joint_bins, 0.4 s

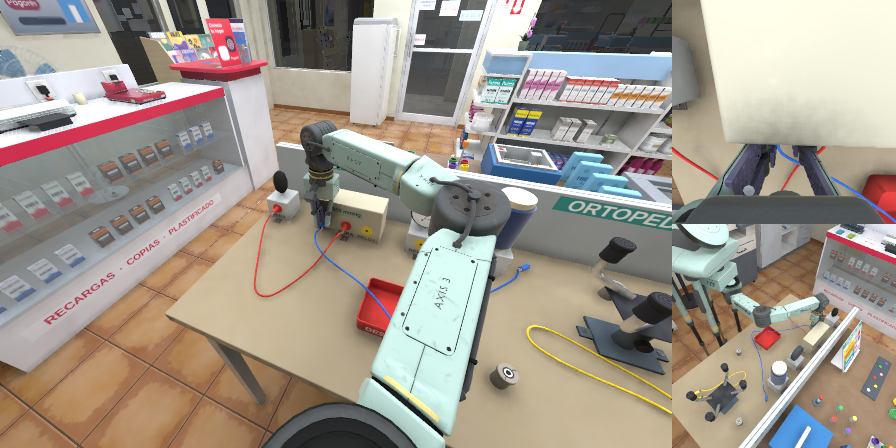R joints 37 105 -90 83 -75 92 -115, 795 60 65, 0 0 -100, -30 -95 0, 16. Torso joints 578. Base. Camera 240 3 517, 76 3 -64, 3 -100 0

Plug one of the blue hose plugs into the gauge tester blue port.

131 129 128 135 125 124 134 46 128 128 128 128
